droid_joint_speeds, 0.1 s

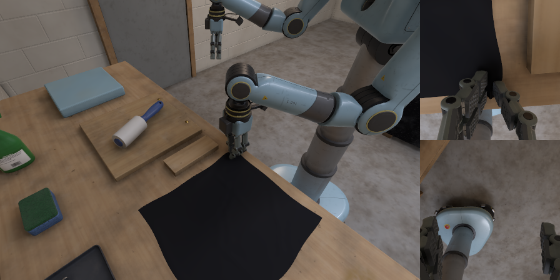R joints 29 0 86 0 -115 0, 515 -242 990, 0 0 -100, 0 -100 0, 104. L joints 12 5 95 5 -107 38, 434 271 910, 0 0 -100, 60 -80 0, 8. Torso joints 598. Camera 465 713 1388, 7 -71 -70, -100 -8 -2

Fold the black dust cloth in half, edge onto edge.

[0.00, 0.00, -0.01, 0.00, 0.00, 0.00, 0.00, -0.01, 0.03, 0.02, 0.05, -0.02, 0.02, 0.95, 0.000]
